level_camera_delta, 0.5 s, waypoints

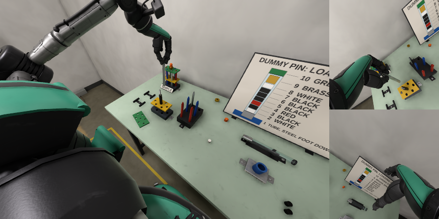R 399 29 276, 0 100 0, 62 0 78, 96, tips 15 -12 123, 21 106 124, 4 106 125, -13 107 122, -28 104 102. L -16 192 457, 1 100 0, -70 1 -72, 1, tips 16 -39 123, 24 -54 125, 6 -56 125, -10 -43 56, -22 -42 51. Base. Head 39 43. Camera 1343, -4 73 68, 100 5 0

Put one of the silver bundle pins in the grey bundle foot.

R500500500 L473584507500506501499t501483493i497508497m500509496r500500500l500500500 B500500500
